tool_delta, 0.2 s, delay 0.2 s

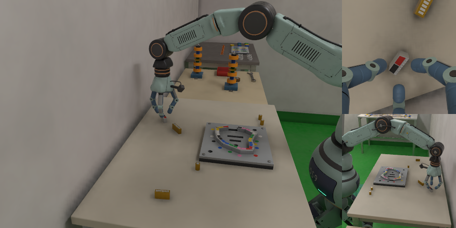R -32 441 1032, 1 100 0, -93 1 -37, 38, tips 0 -27 147, 23 13 147, -24 13 146. Base. Camera 484, 0 40 92, 100 0 0

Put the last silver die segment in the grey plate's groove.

R502503521499500507493t500506500i495497500m505497500 B500500500
